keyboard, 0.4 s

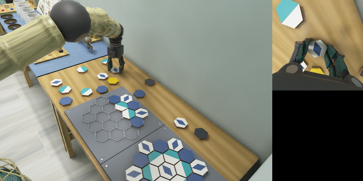R -84 662 996, 0 100 0, 96 0 -29, 58. Base. Camera 1488, 4 64 77, 100 -6 0

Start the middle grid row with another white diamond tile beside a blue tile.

> r8 s2 x5
